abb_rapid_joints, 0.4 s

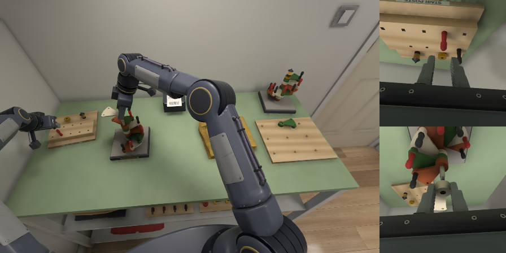R joints -20 64 15 43 -11 70 -56, 618 105 207, 4 40 -92, -100 10 0, 25. L joints 27 55 13 54 -21 32 -18, 727 424 106, 59 -2 -81, 4 100 0, 26. Torso joints 498. Base. Head -15 49. Camera 49 -19 728, 63 -17 -76, -27 -96 0
T_ROB_R: MoveAbsJ [-19.7,64.3,14.5,42.8,-11.4,70.3,-55.6], vmax, fine, tool0;
T_ROB_R: g_MoveTo 25.1;
T_ROB_L: MoveAbsJ [26.9,55.2,13.4,54.1,-21.2,32.4,-18.4], vmax, fine, tool0;
T_ROB_L: g_MoveTo 26.4;
Set_torso [497.9];
Set_base [0.0,0.0,0.0];
Set_head [-15.4,49.2];

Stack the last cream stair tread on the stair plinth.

T_ROB_R: MoveAbsJ [-18.3,65.7,14.3,46.4,-11.6,65.3,-56.3], vmax, fine, tool0;
T_ROB_R: g_MoveTo 17.0;
Set_base [0.1,0.0,0.0];
